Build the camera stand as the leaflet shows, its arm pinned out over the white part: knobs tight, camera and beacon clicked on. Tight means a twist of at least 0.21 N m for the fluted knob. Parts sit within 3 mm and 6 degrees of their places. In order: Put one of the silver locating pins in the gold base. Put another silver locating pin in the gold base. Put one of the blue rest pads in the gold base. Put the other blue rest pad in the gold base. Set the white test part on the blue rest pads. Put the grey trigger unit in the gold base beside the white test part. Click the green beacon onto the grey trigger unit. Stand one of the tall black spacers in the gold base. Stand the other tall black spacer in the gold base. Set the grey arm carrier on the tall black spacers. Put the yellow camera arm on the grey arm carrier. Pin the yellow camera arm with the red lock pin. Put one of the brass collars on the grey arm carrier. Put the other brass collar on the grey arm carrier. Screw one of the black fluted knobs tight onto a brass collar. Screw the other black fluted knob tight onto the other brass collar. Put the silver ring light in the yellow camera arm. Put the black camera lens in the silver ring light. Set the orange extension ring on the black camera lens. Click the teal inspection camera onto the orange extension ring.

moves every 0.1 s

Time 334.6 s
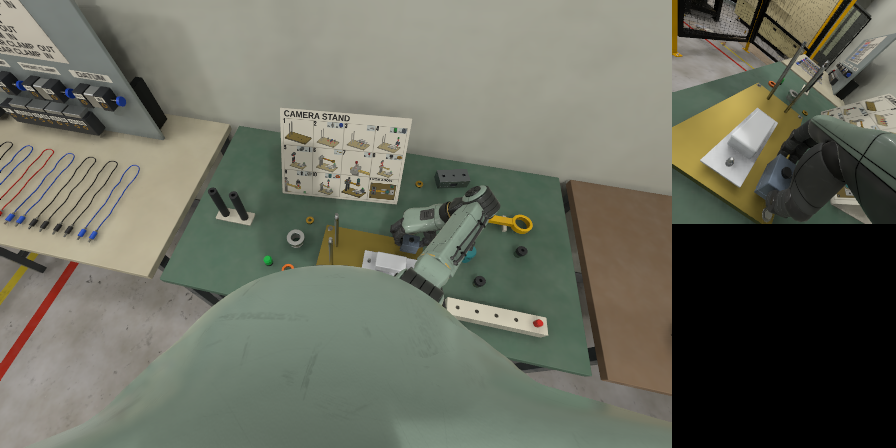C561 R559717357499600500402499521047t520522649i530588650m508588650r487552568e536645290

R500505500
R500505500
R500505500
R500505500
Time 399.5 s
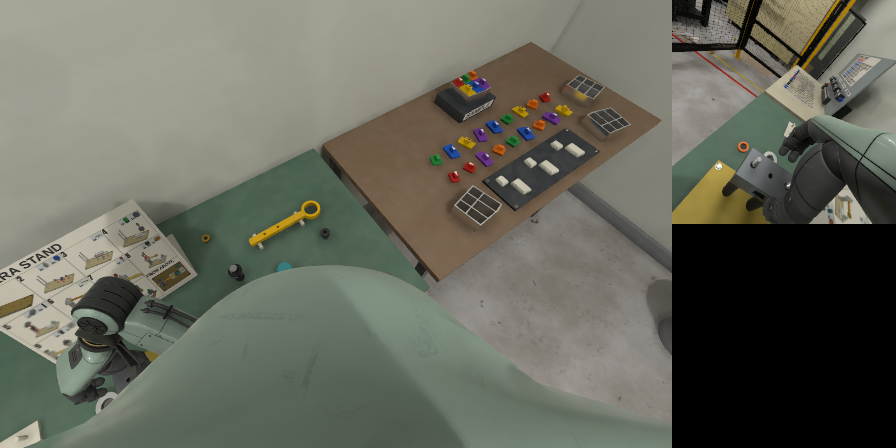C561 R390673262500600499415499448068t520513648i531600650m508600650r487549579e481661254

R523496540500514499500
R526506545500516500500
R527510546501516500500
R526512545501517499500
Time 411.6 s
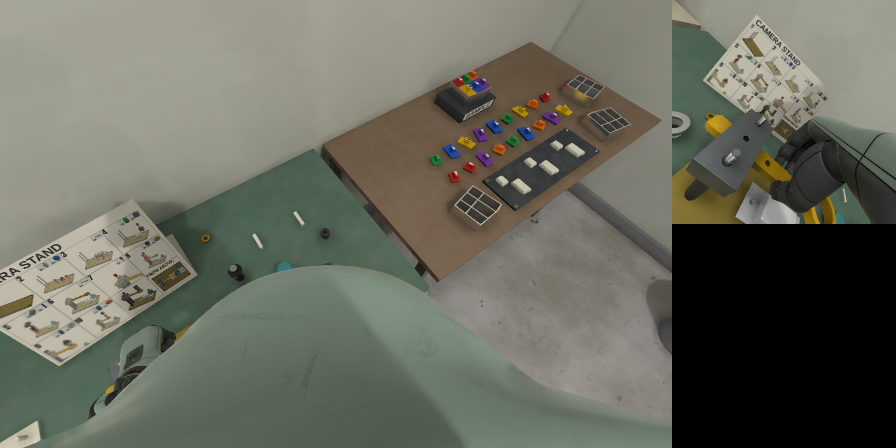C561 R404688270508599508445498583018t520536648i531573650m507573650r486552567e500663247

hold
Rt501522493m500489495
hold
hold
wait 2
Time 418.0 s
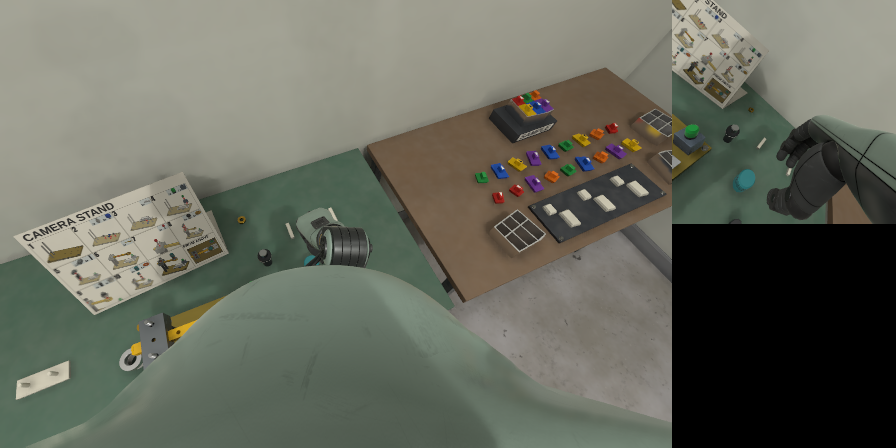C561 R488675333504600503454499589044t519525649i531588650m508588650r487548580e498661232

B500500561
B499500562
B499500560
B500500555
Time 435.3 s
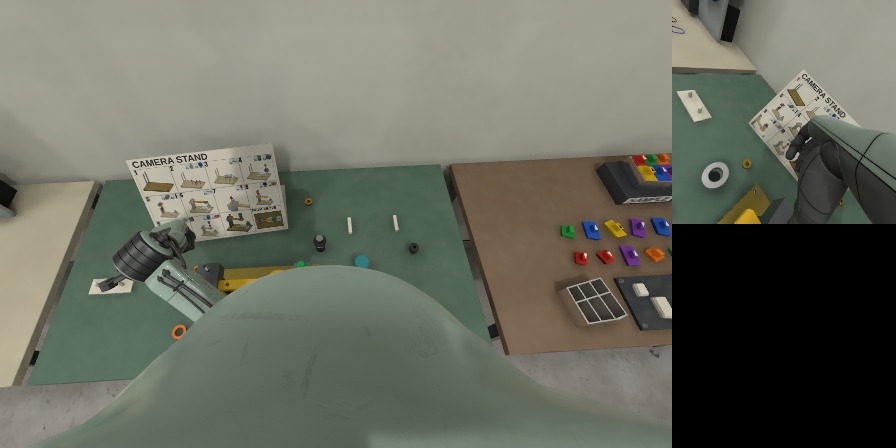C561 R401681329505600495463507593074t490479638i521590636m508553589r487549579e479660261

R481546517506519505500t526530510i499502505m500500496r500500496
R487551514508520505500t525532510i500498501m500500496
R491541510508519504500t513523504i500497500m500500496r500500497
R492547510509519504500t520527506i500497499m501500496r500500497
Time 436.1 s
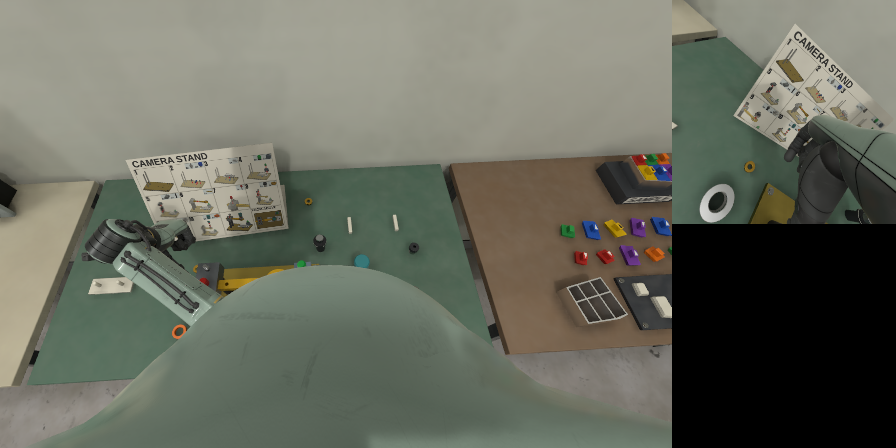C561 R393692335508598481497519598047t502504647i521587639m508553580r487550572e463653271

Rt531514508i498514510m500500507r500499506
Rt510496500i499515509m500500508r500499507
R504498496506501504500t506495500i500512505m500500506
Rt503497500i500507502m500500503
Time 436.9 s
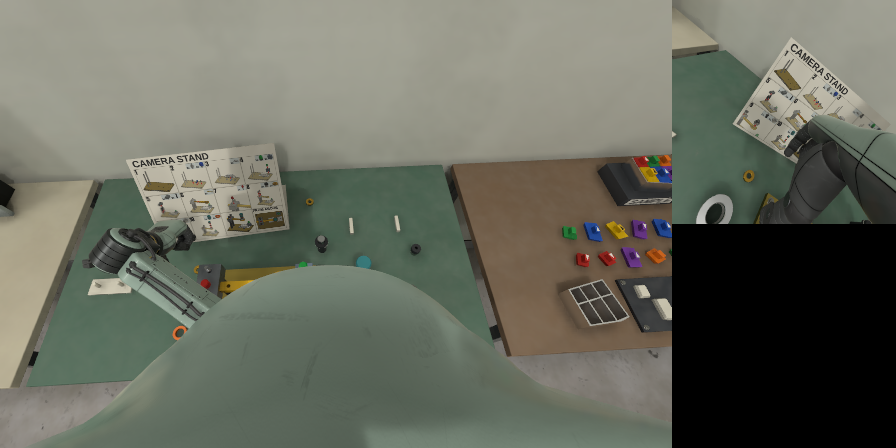C561 R394692335504599489497511599053t520505649i519603650m508553589r487548580e468655266

R499493498503508502500t500508498i501490488
R496500500503513502500t500510491i502491484
R494506502503515501500t501511484i502491487
R493510503503516501500t502509483i501496493
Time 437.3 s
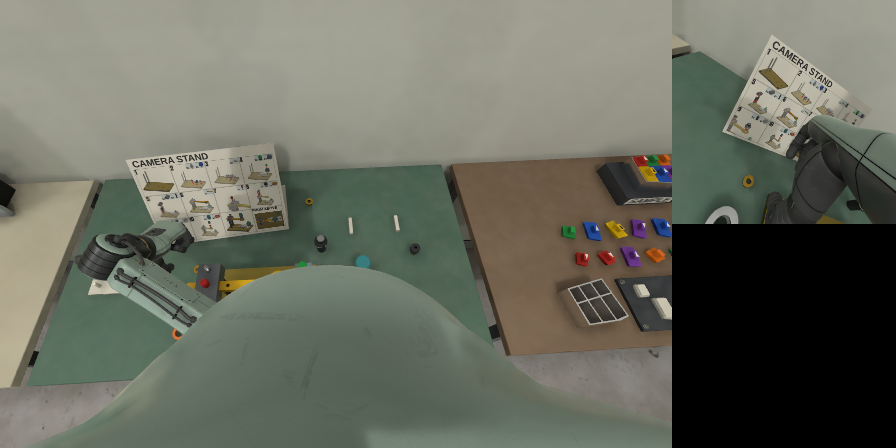C561 R391692335500600494516506599032t521520636i522589632m508553589r487548580e465654267

R496513503503517501500t502508489i501496498
R498516503503516501500i500497499
R499525504503515501500
R499537507504513501500
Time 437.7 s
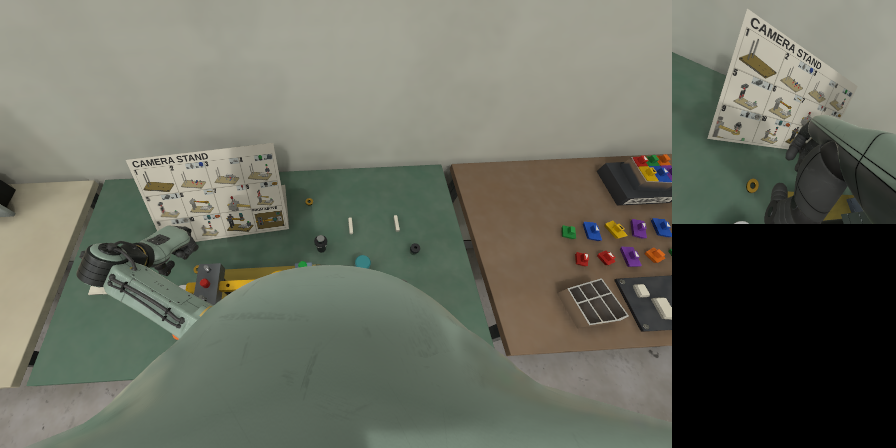C561 R390702337497600499539502592025t522525629i522586630m508553589r487548580e460652268

R498544508504509501500t500501500
R498545506503505500500
R500537503503502500500
R500525501t500501500
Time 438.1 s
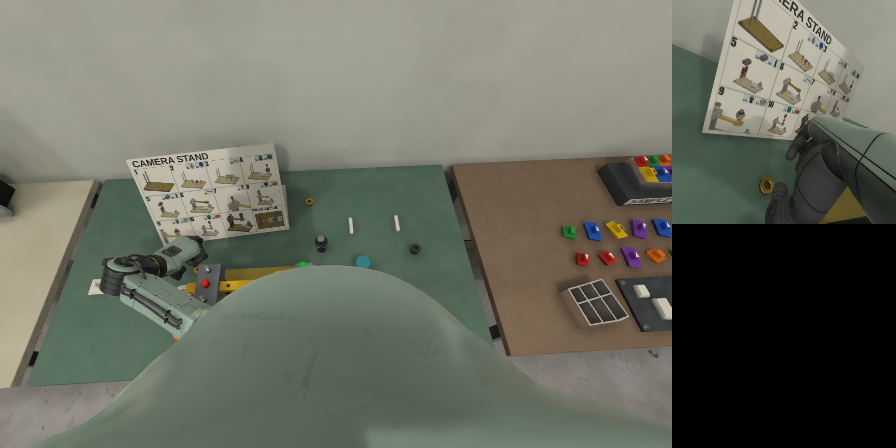C561 R390720340497600504546498589023t522527629i522586630m508553589r487548580e457650269

R500514500
R500505500501500500500
R500501500
hold
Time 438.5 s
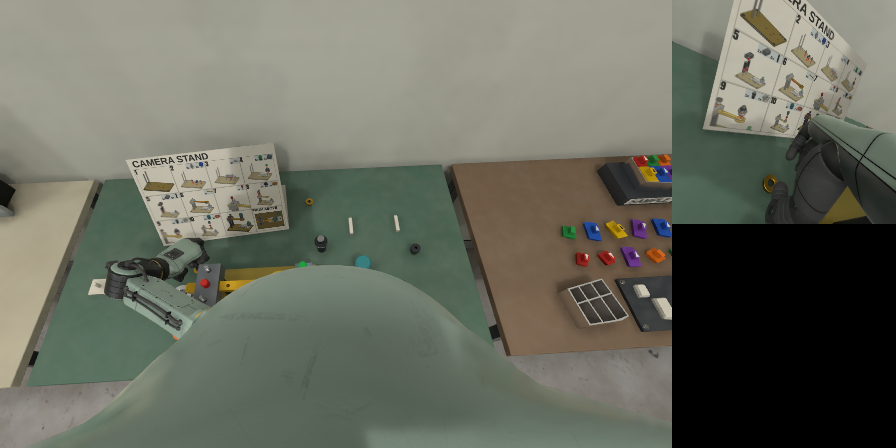C561 R390722340497600505546497589023t522527629i522586630m508553589r487548580e456650269

hold
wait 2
R500508500498499499500
R500517499497499498500
R500521499497500498500
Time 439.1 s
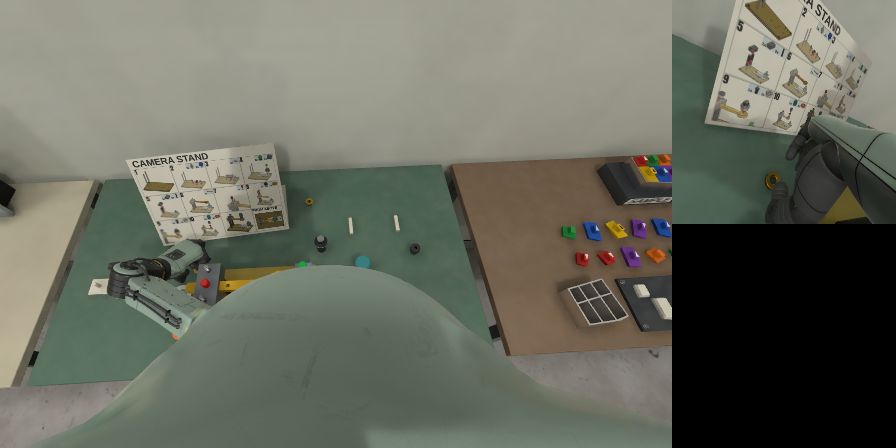C561 R390726340499600502545499589023t522527629i522586630m508553589r487548580e454649270

R499520500498500499500
R499518500
R500514500
R500507500
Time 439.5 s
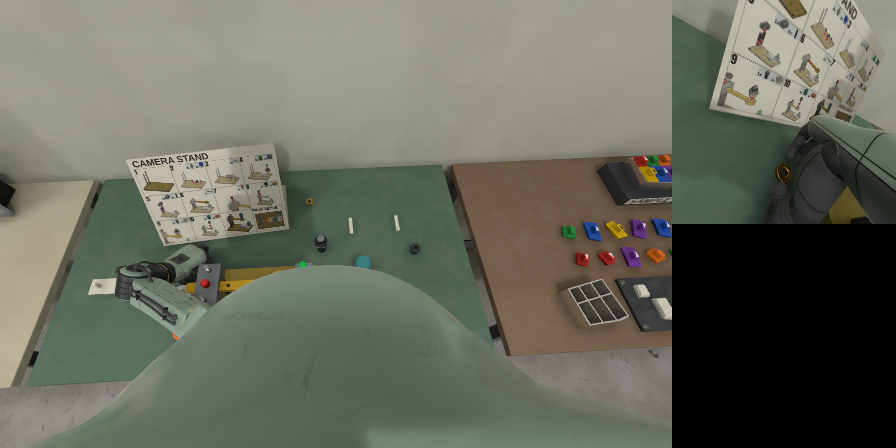C561 R390734339500600500545500589023t522527629i522586630m508553589r487548580e451646272

hold
hold
Rt500501500i500499500
Rt500505500i500495501
hold
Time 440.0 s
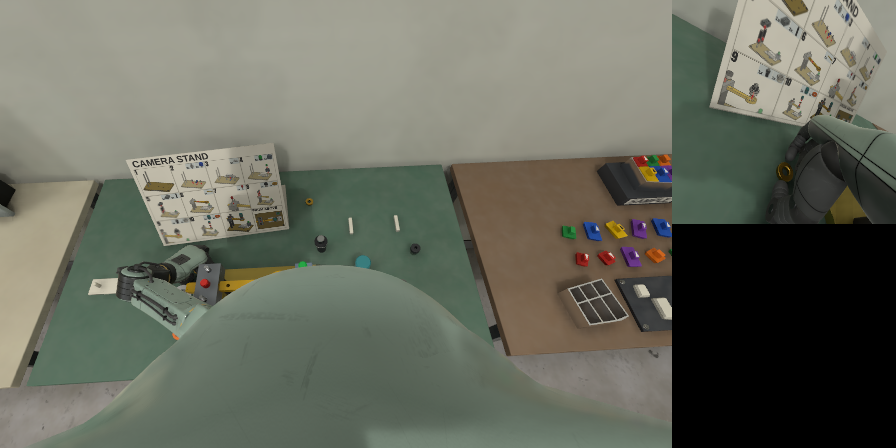C561 R390734339500600500545500589019t522530629i523583631m508553589r487548580e451646272

Ri501495500
Ri501494500
Rt500501500i501494500
Rt500502500i500495500
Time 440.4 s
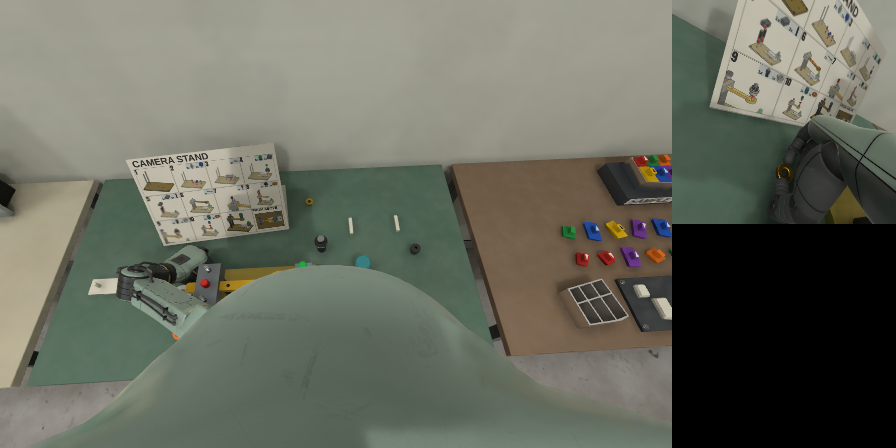C561 R389734339500600500545500589013t522533629i524576631m508553589r487548580e451646272

Rt500503500i500494500
Rt500500499i500498499
Rt501502499i501497498m500500498r500500498
Rt501504498i501495497m500500496r500500496
hold
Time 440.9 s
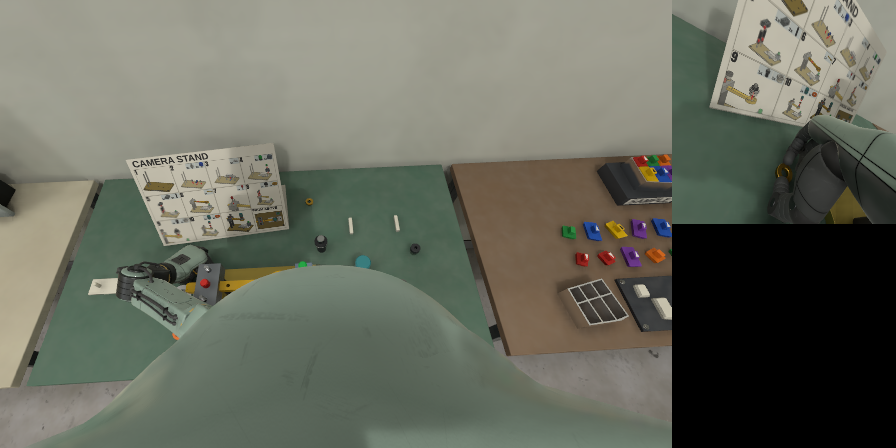C561 R389734340500600500545500589011t523534629i524575631m508553586r487548577e451646272

Rt500505498i501494497m500500496r500500496
Ri501493497m500500496r500500497
Rm500500496r500500497
R501499500t499504498m500500496r500501497
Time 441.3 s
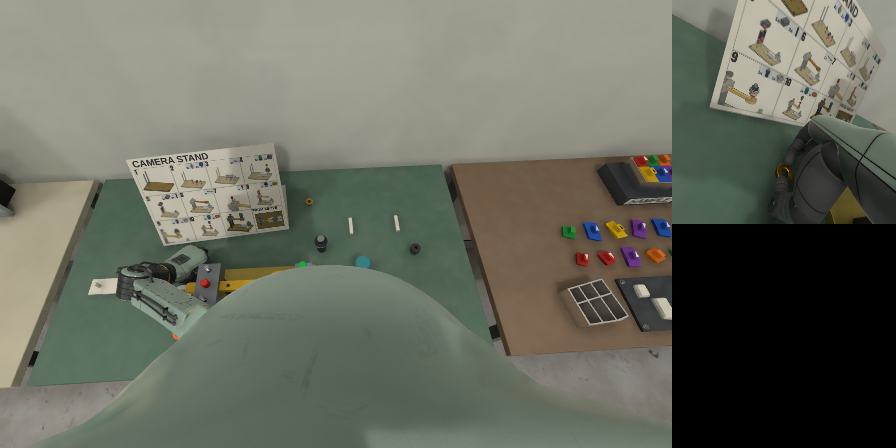C561 R389734339500600500545500589010t523534629i524575631m508553582r487549573e451646272

R501491500500498500500
R501482500500496500500m500500496r500501497
R503475501500492500500
R505471501500487500500m500501497r500501497
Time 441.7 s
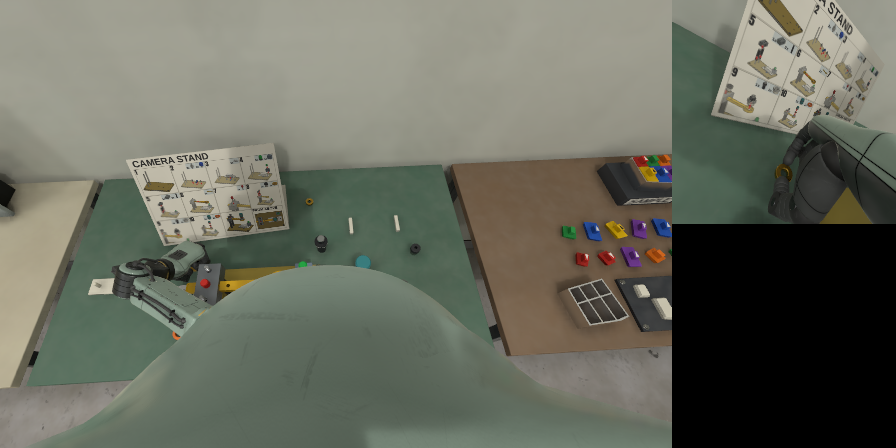C561 R391726340500600500536500593010t522534629i524575631m508553577r487550569e456650270

R507469500500484500500
R507469500500483500500
R507470499500483500500r500501499
R507469497500482500500
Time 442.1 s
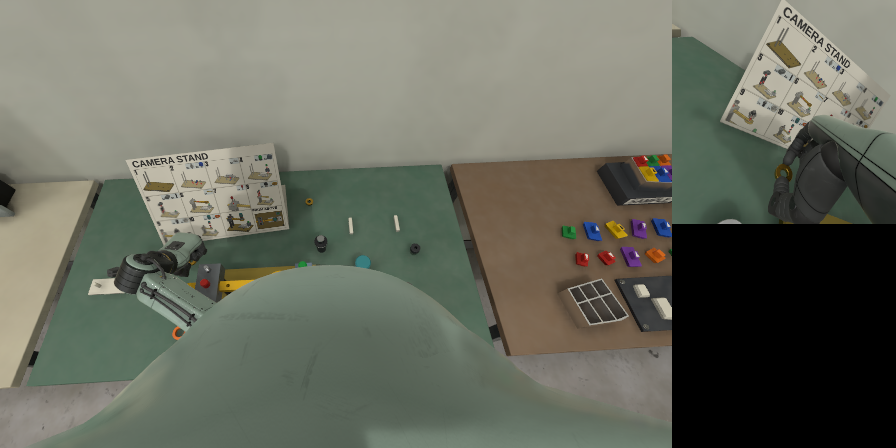C561 R393712339500600500511500599011t522534629i524575631m508554576r487551567e468656265

R509468496500482500500
R510467494500483500500
R511467492499483500500
R511467491499483500500
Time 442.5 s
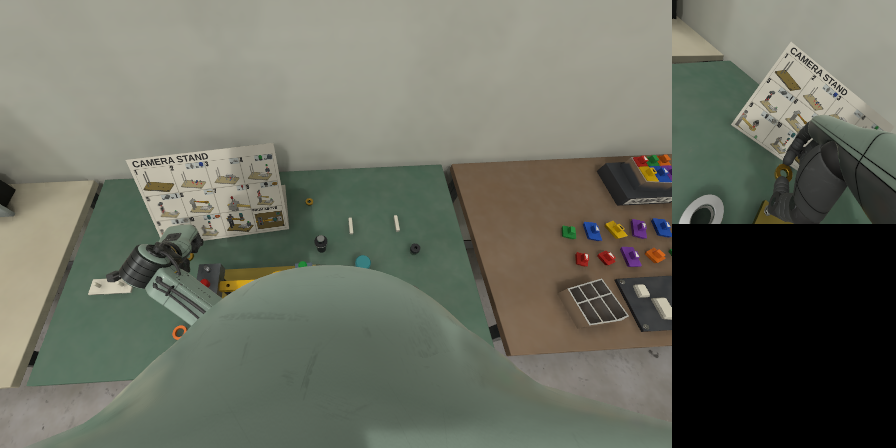C561 R398697336499600500484500599011t522534629i524575631m508554576r487551567e477659261

R512469490500483499500
R514471489500483499500
R515473488499482500500
R516476488499482500500
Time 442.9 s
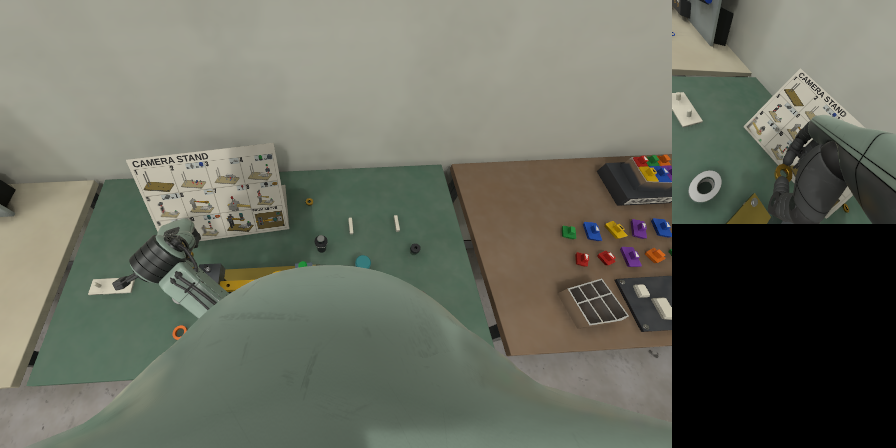C561 R404684331500600500458500591011t522534629i524575631m508554576r487551567e484661258

R517480488500483500500
R517483488500483500500
R517486488499483500500
R518489488499483500500
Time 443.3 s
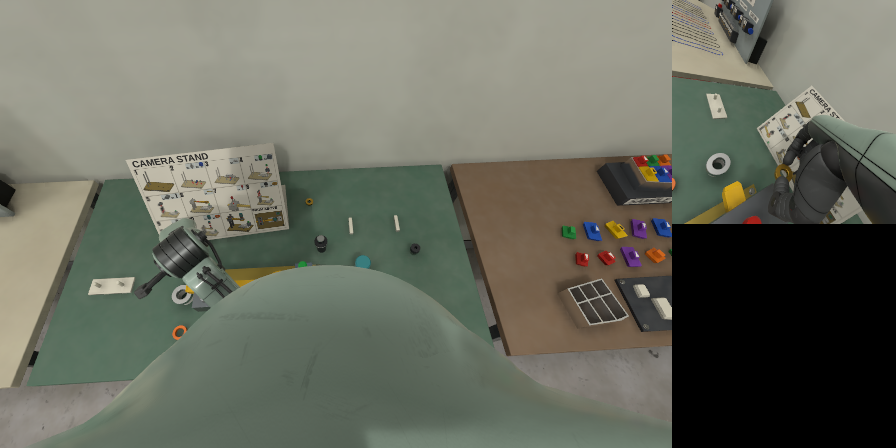C561 R412677326499600500436499576011t522534629i524575631m508554576r487551567e490662255

R518493489499483499500
R517495490499484499500
R513499493499488500500
R508502495499493500500
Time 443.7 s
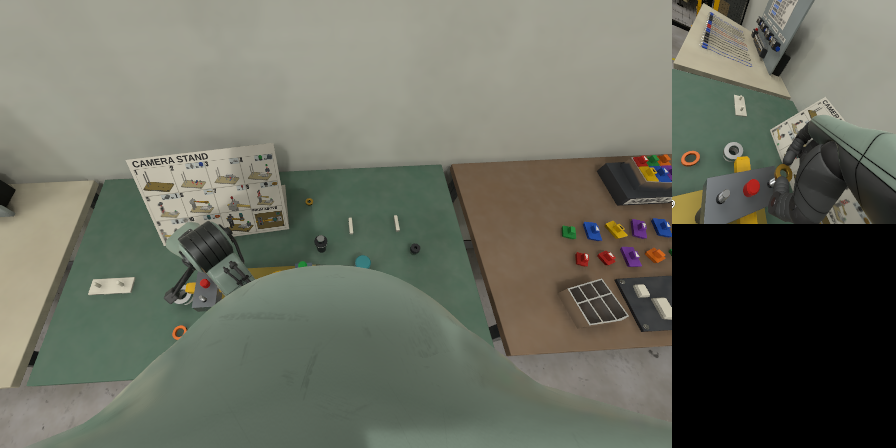C561 R418675321499600500421500561011t522534629i524575631m508554576r487551567e494662252

R504503497
R501502500500499500500
hold
R500500500
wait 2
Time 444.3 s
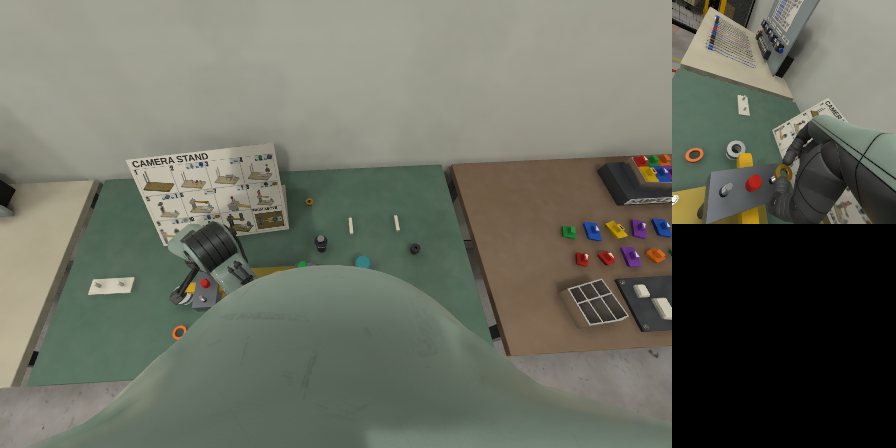C561 R419676321500600500420500560011t522534629i524575631m508554576r487551567e495662251

hold
R500501500
R500503500
R500505500500500499500
R500506500
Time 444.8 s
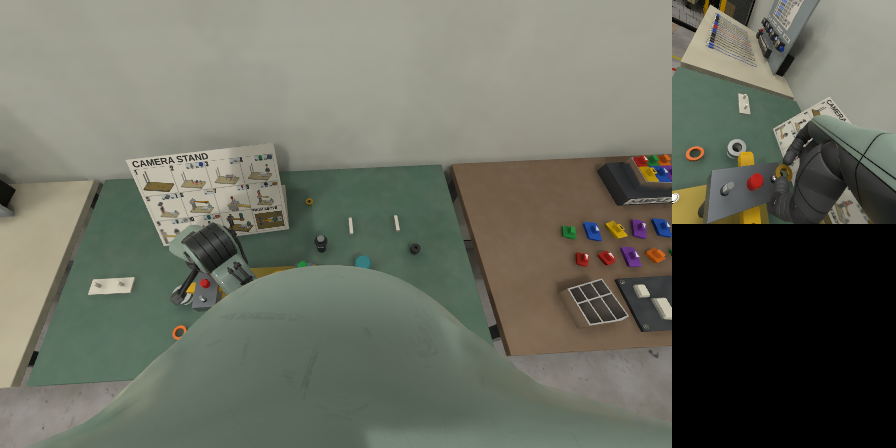C561 R419678321500600500420500560011t522534629i524575631m508554576r487551567e496662251

R500505500
R500505500
R500505500
R500506500
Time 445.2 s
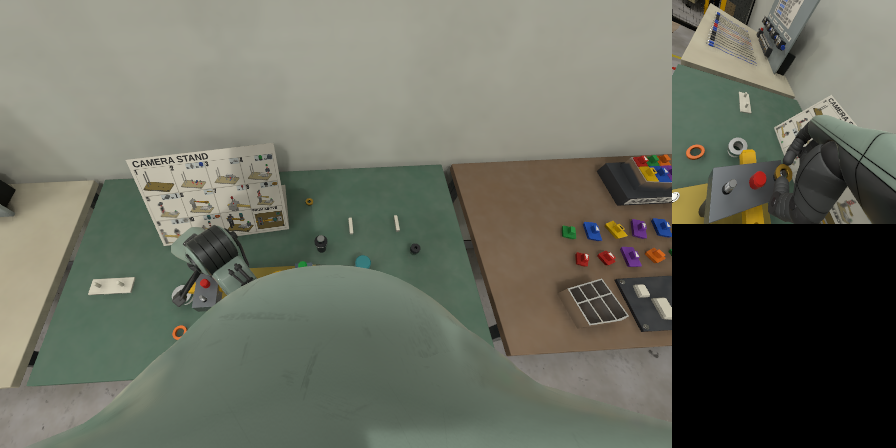C561 R419680321500600500420500560011t522534629i524575631m508554576r487551567e496662250

R500506500
R500505500
R500505499
R500505499
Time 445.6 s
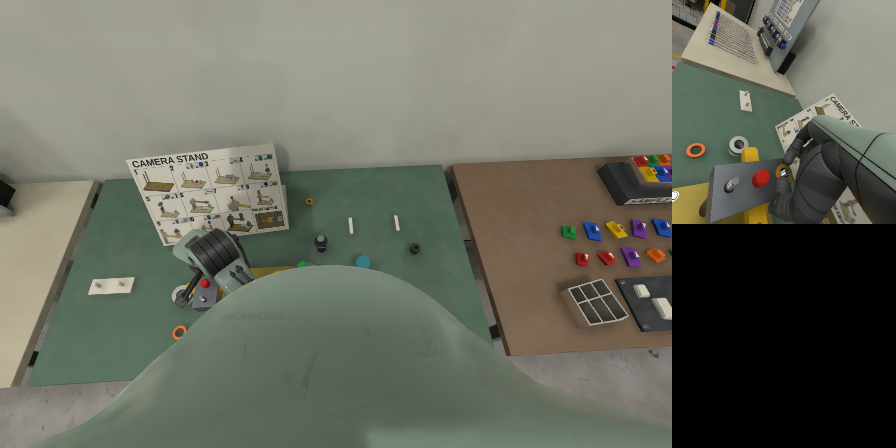C561 R419683321500600500420500560011t522535629i524575631m508554576r487551567e497662249

R500506500
R501506500
R501504500
hold
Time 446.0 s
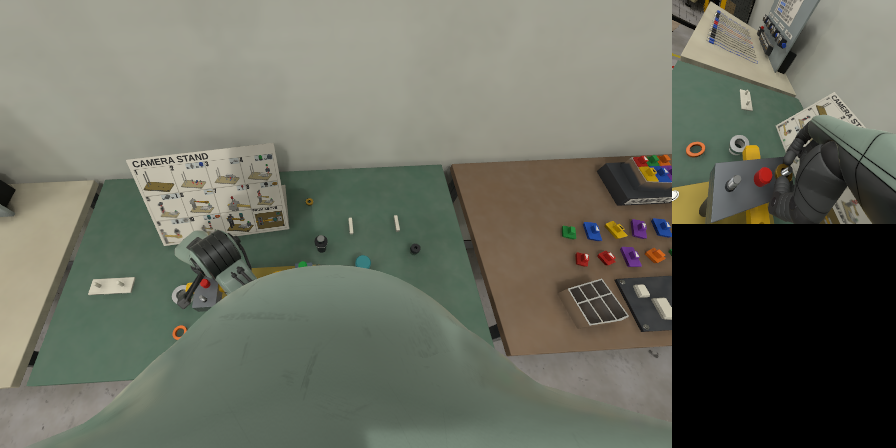C561 R419684321500600500420500560011t522535629i524575631m508554576r487551567e498662249

hold
R500500499i501494498
Rt500501499i501497499
Rt500499500i500500499
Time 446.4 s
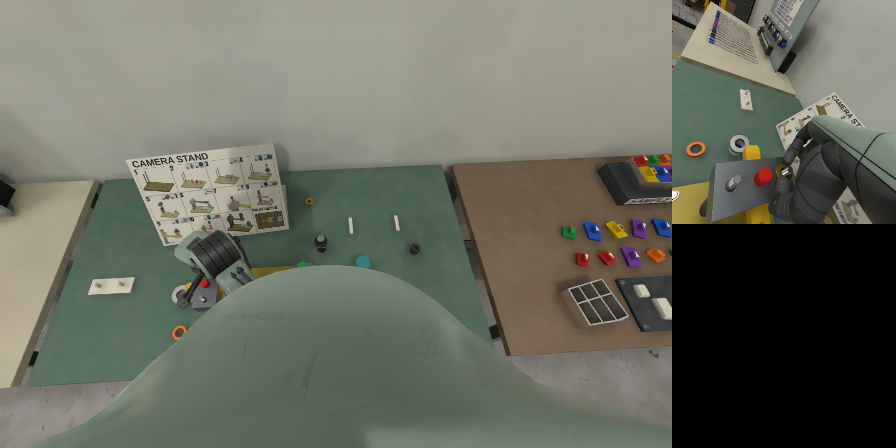C561 R419684321500600500420500560011t522535629i524575631m508554576r487551567e498662249

Ri500501500
Rt500498500
Ri500501500
Rt500497500i499503500
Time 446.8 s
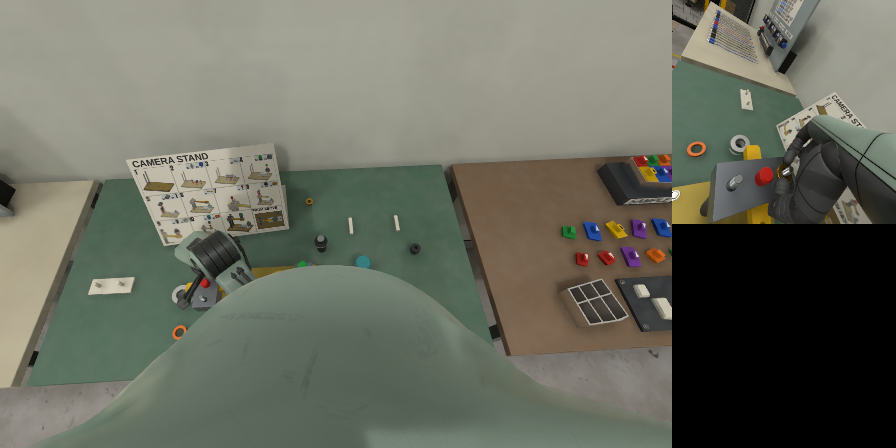C561 R419684321500600500420500560013t522533629i524577631m508554576r487551567e498662249

Rt500494500i499507499m500499503r500499502
Rt500492501i499509499m500499507r500498506
Rt500496500m500498509r500499508
Rm500500507r500499507
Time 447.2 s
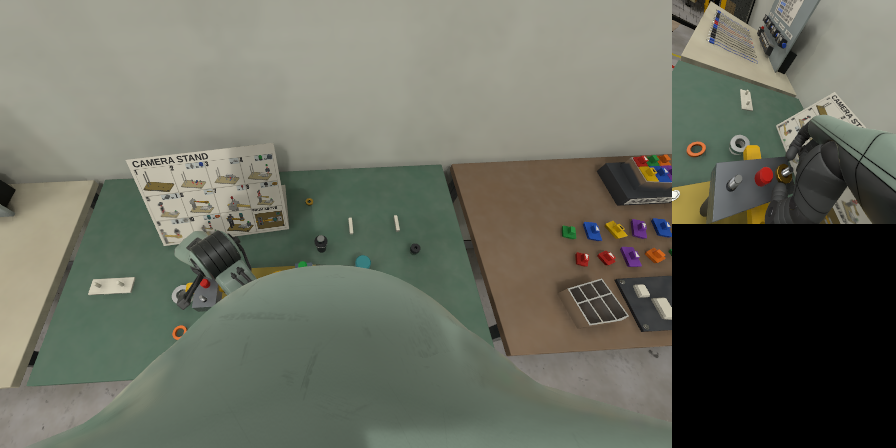C561 R419684321500600500420500560024t522526629i522586630m508552584r487550574e498662249

R500497500m500500506r500499506
R500488500r500499504
R502481503m500500503
R512489517500503500500r500500501
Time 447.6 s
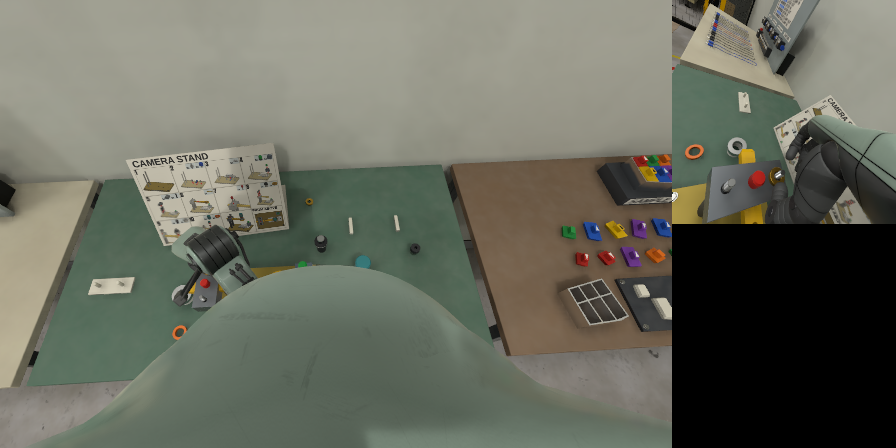C561 R420679323500600500420500560024t522526629i522586630m508552589r487549579e497662250

R522503532500506500500r500500501
R527514539499507500500
R529520541500507500500
R529523541501508499500
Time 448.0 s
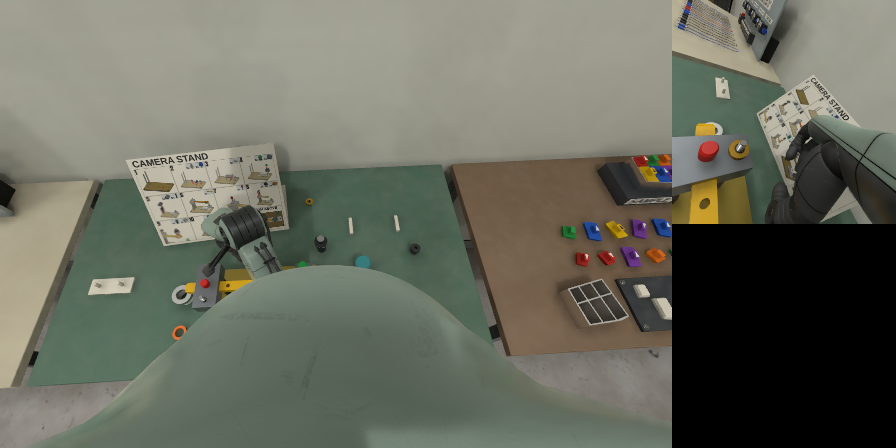C561 R432686339500600499427501568024t522526629i522586630m508552590r487549580e495662253

R528523540501508499500
R528523540501507500500
R528523541501508500500
R528523542501508499500
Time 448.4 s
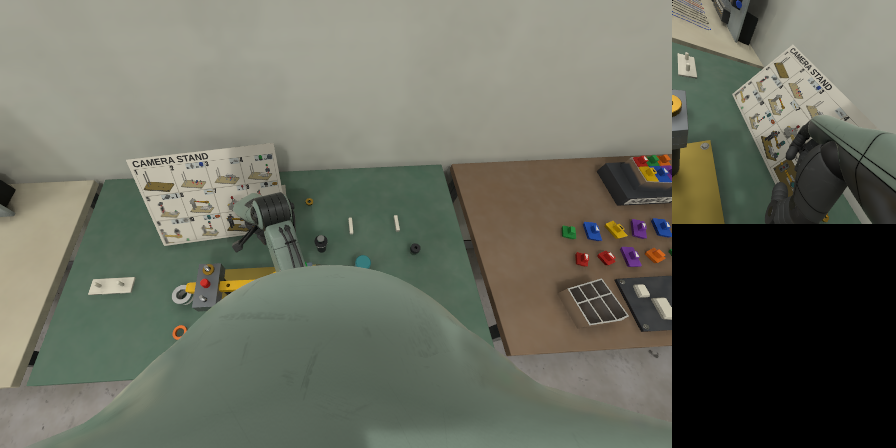C561 R444696358500600499435501576024t522526629i522586630m508552590r487549580e495662259

R529522541501507499500
R529522541501508500500
R528522542501508500500
R528521541501508499500
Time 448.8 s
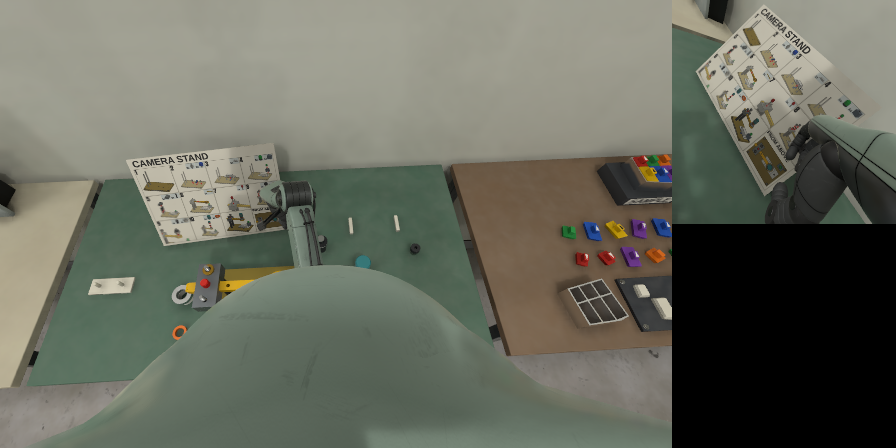C561 R457706376499600498444501583024t522526629i522586630m508552590r487549580e495660269

R529521542502508499500
R528522542502507499500
R528522541501507500500
R527522540501508500500
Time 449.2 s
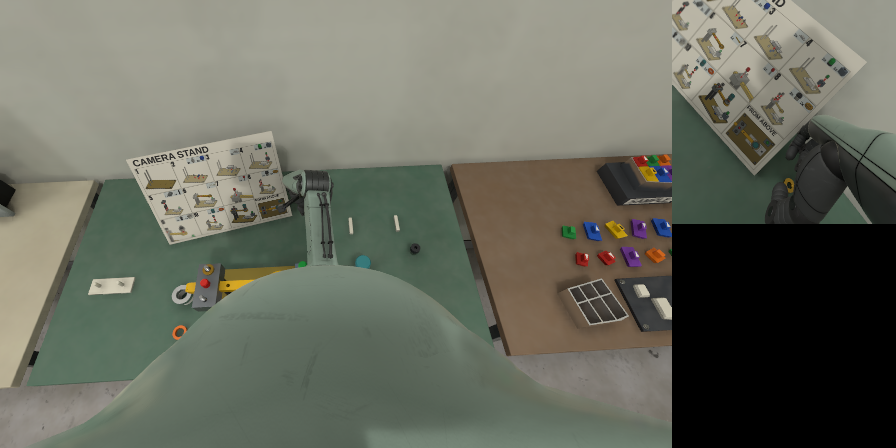C561 R470716394499600499454501589024t522526629i522586630m508552590r487549580e496656283

R525521537501507499500
R518518527501505499500
R511514516502503499500
R504507507502502499500
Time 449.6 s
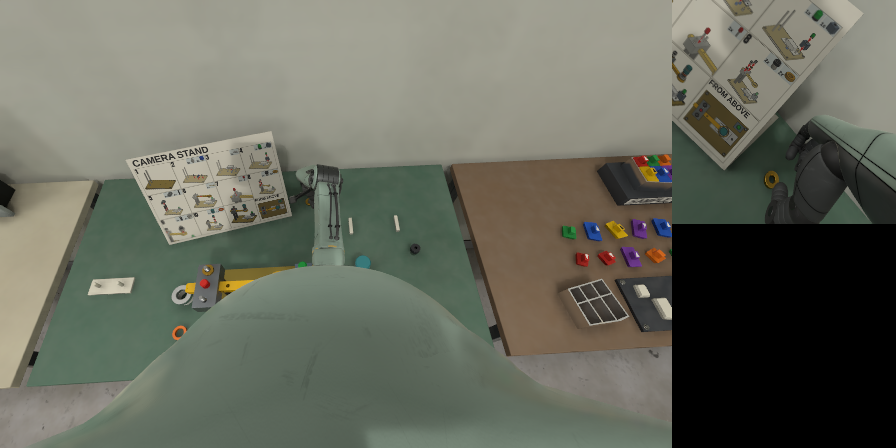C561 R477723404500600499460501592024t522526629i522586630m508552590r487549580e497651294

hold
hold
R500501500
hold
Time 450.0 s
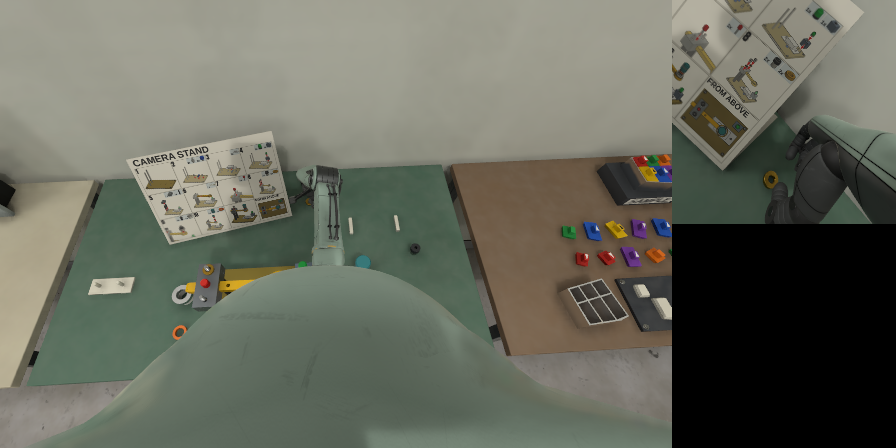C561 R477723405500600500461500592024t522526629i522586630m508552590r487549580e497651294

R500500500
hold
hold
hold
hold
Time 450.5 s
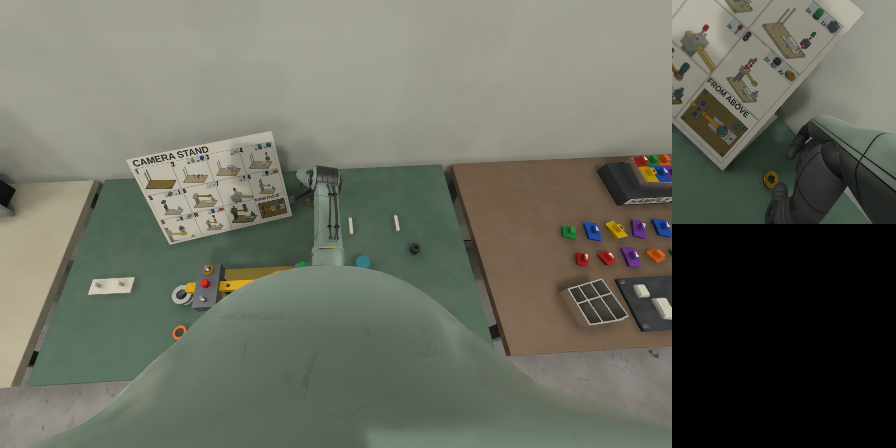C561 R477723405500600500461500592024t522526629i522586630m508552590r487549580e497651294

R500508500t500501500i500499500
R499516500500500501500
R499519500
R500519501
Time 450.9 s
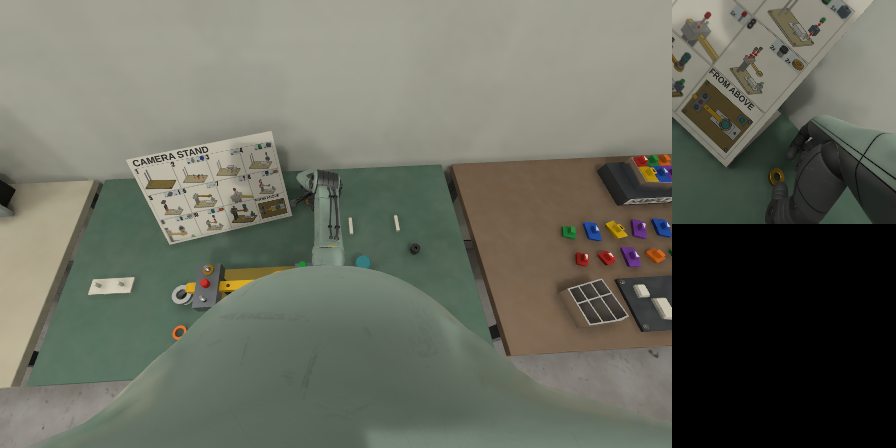C561 R476729405500600500461500592023t522527629i522585630m508552590r487549580e497650296

R500517500
R500513500
R500507500
hold
